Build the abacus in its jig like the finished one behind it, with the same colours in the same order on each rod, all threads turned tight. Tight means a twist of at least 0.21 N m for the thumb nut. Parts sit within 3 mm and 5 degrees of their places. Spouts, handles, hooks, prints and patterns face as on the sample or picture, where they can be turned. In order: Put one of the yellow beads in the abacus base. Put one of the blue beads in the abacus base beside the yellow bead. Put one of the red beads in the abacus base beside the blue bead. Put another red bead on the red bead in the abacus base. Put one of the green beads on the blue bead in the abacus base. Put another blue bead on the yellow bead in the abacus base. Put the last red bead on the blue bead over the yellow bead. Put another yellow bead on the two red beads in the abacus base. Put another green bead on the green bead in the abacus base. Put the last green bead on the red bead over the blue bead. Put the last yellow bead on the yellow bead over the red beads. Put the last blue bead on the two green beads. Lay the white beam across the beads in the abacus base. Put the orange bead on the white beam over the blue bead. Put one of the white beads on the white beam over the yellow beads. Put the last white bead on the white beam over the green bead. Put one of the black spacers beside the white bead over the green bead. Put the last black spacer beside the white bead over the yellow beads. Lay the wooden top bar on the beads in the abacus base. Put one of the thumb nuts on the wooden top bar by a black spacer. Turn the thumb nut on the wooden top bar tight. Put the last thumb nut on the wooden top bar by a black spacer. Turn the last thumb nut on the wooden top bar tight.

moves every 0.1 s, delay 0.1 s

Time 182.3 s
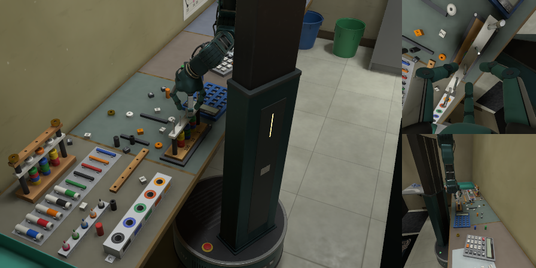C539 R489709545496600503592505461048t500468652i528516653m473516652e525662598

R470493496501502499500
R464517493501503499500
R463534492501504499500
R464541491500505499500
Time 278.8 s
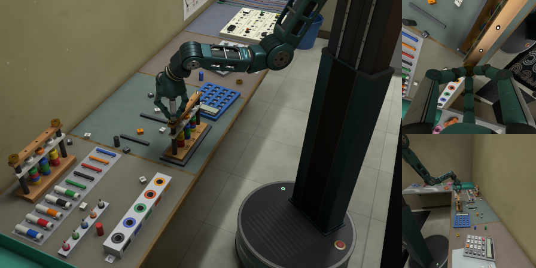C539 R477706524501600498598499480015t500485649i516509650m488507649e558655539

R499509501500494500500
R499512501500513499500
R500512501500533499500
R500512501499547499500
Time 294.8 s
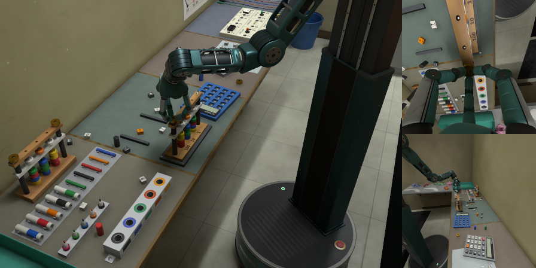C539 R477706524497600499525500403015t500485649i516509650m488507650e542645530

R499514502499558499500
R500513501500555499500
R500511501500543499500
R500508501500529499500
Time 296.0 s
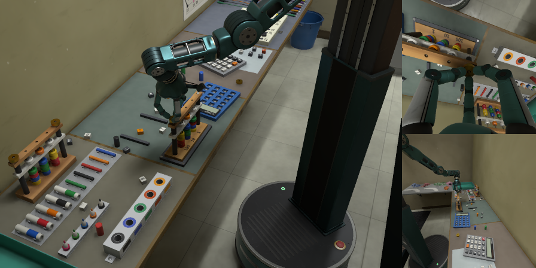C539 R477706524497600500449499414015t500485649i516509650m488507650e532636529

R501504500500446500500
R501504500500445500500
R500504501500444500500
R500504502500444500500
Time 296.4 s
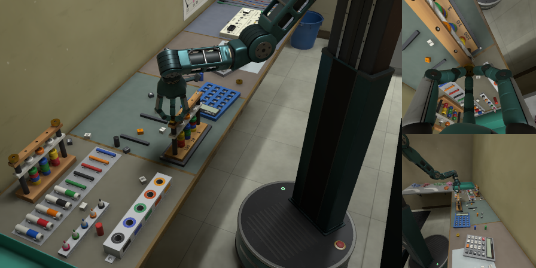C539 R477706524498600498521499402015t500485649i516509650m488507650e545647531

R500504502500444500500
R500505502500444500500
R500505502500444500500
R500505502500447500500
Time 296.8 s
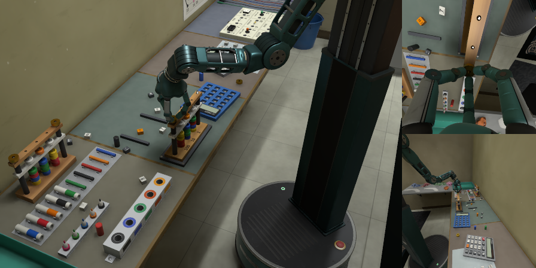C539 R477706524500600498584499447015t500485649i516509650m488507650e555654537

R499507502500458500500
R499509502499473500500
R499512501499494500500
R500514501500513499500
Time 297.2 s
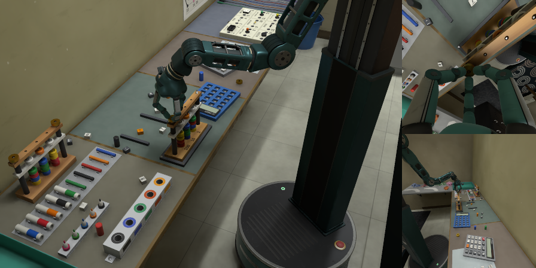C539 R477706524500600498600500495015t500485649i516509650m488507649e558656540

R500515500500533498500
R500515501500548498500
R499515501500556499500
R499515502500557499500
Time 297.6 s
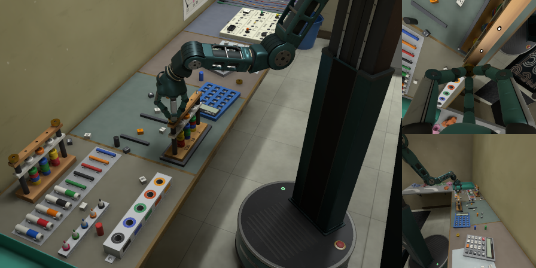C539 R477706524499600498586500449015t500485649i516509650m488507649e554653536

R499514502499557498500
R499514502499557498500
R500514502500558499500
R500514502500558499500
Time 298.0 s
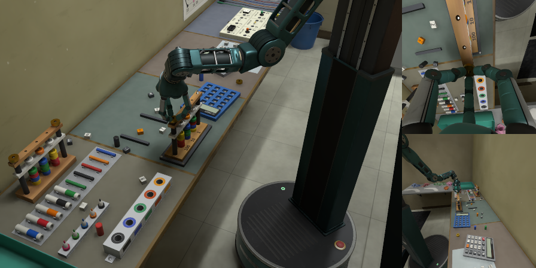C539 R477706524497600498524499403015t500485649i516509650m488507650e542645530

R500514501499557499500
R500513501499555498500
R500511501499544498500
R500508501500528499500
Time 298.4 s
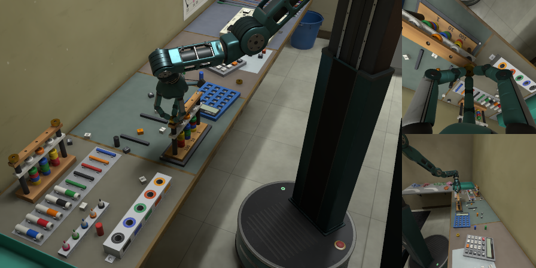C539 R477706524497600500450499413015t500485649i516509650m488507650e529632528

R501506500500507499500
R501505500500489499500
R501504500499469500500
R501505500499453500500
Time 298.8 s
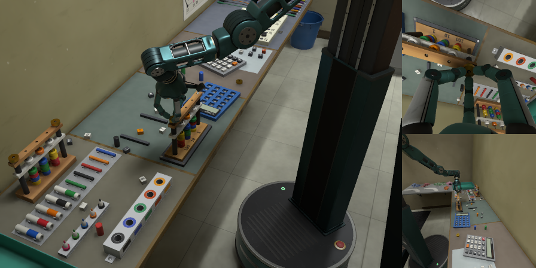C539 R477706524498600501449500414015t500485649i516509650m488507650e532635529

R501505500500445500500
R500505501500444500500
R500505501500444500500
R500505502500444500500
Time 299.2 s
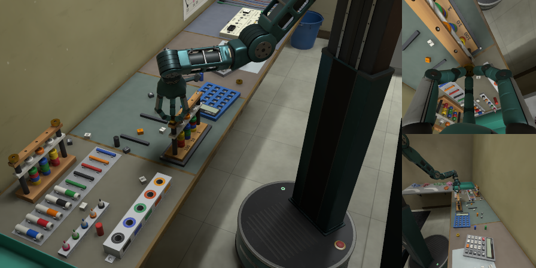C539 R477706524498600498521499402015t500485649i516509650m488507650e545647531

R500505502500444500500
R500505502500444500500
R500505502500444500500
R500506502500447500500
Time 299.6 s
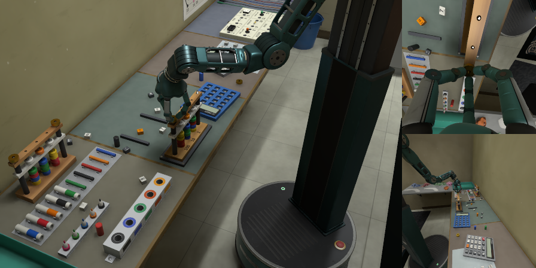C539 R477706524500600498585499447015t500485649i516509650m488507650e555654537

R499507502499459500500
R499509501499473500500
R499512501500494500500
R499515501500513499500
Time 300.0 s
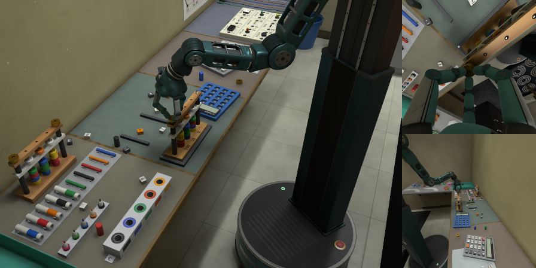C539 R477706524500600498600500495015t500485649i516509650m488507649e558656540

R500515501500533498500
R500515501499547498500
R499515501500555498500
R499515501500557498500
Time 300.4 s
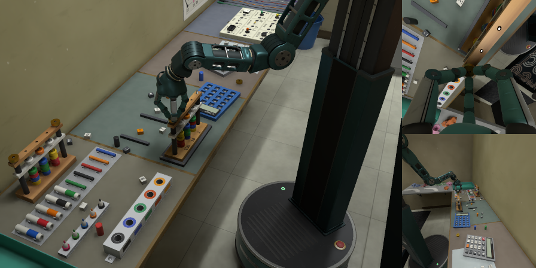C539 R477706524499600497586500449015t500485649i516509650m488507649e554653536

R500515501500558499500
R500515502500558499500
R499515502499558499500
R499514502499557498500
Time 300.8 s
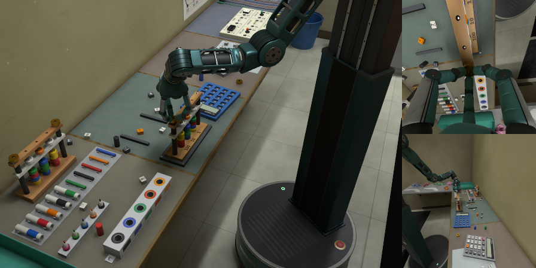C539 R477706524497600499524500403015t500485649i516509650m488507649e542645530

R499514501499557498500
R500514501500555498500
R500511501500544499500
R501509501500530499500
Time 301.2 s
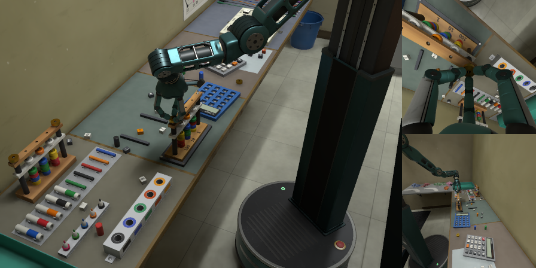C539 R477706524497600501451499413015t500485649i516509650m488507649e529632528

R501509500499516499500
hold
R501508500
hold
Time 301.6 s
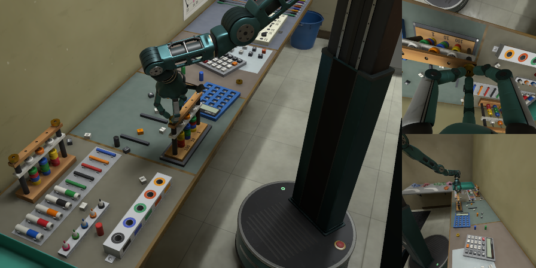C539 R477706525498600501435499424015t500485649i516509650m488507649e527630529

hold
R501507500500493500500
R501505500500482500500
R501505500500466500500
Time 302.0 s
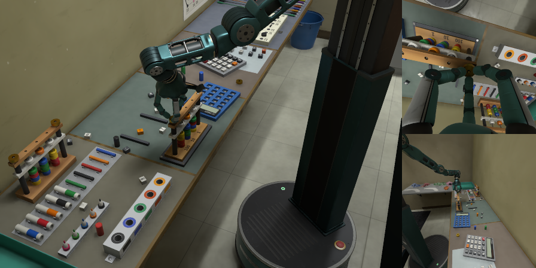C539 R477706524497600501441499420015t500485649i516509650m488507650e530633529

R500505500500453500500
R501505500500446500500
R501505501500444500500
R500505501500444500500
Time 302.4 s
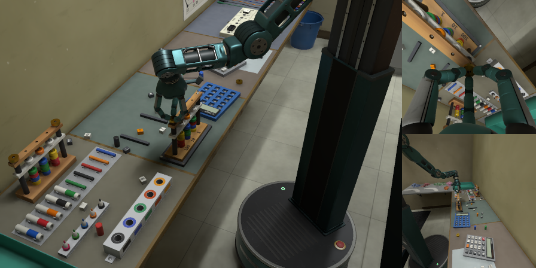C539 R477706524498600499502499400015t500485649i516509650m488507650e542645530

R500505501500444500500
R500505502500444500500
R500505502500444500500
R500506502500445500500
